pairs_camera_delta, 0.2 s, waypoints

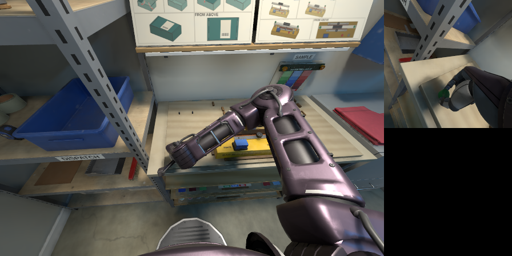R -78 132 547, 0 65 76, -49 -66 57, 8, tips 13 24 104, 13 53 105, 6 37 55, -8 34 50, -18 33 45. Base. Camera 546, 0 -66 -75

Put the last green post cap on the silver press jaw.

position x=+35 y=-49 z=-27 rotation rx=-0.9 ry=+0.0 rz=-0.1 grip=-8 thumb thumb_x=+1 thumb_y=+10 thumb_z=-3 index index_x=+1 index_y=-9 index_z=-3 middle middle_x=+0 middle_y=+1 middle_z=-2 ring ring_x=+0 ring_y=+1 ring_z=-2 little little_x=+0 little_y=+1 little_z=-1 | base forward=+0 left=+0 turn_left=+0.0
